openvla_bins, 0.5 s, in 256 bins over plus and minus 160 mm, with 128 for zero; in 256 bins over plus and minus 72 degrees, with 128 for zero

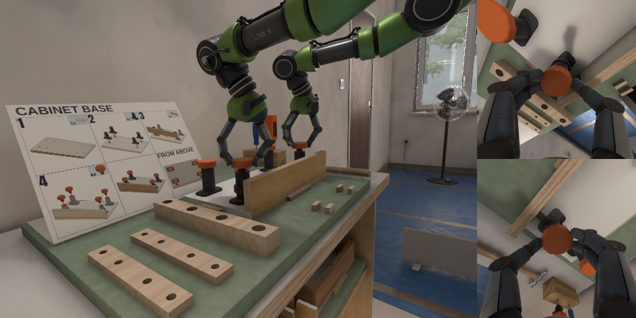R 193 -53 829, -9 98 17, -98 -5 -21, 41, tips 0 -29 144, 12 29 146, -12 30 147. L 9 0 610, -9 98 20, 99 10 -3, 42, tips 0 30 145, 12 -29 146, -12 -29 146. Base. Camera 1077, -6 -98 -18

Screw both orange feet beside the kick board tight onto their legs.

127 129 127 134 228 146 53 128 128 128 128 128 128 128 128 128 127 129 128 133 228 147 55 128 128 128 128 128 128 128 128 128 128 128 128
